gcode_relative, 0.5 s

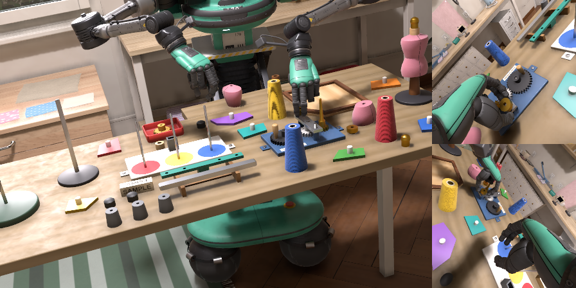R 517 -135 140, 0 0 -100, 71 71 0, 30, tips 15 24 125, 24 69 125, 6 69 126, -10 40 66, -22 39 60. L 570 113 67, -1 -2 -100, -99 14 0, 33, tips 15 -23 124, 24 -71 125, 6 -71 125, -10 -41 63, -21 -39 57. Camera 2001 -187 671, -91 4 -42, 11 98 -14

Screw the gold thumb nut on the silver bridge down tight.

T1 G91 G1 X0.0 Y-0.2 Z0.0 A0.0 B0.0 C0.0 S30.1
T2 G91 G1 X1.5 Y0.1 Z0.2 A0.5 B0.4 C61.5 S33.0
T2 M100 (ring) 0.0 0.9 1.4
T2 M100 (little) -0.3 0.0 2.1
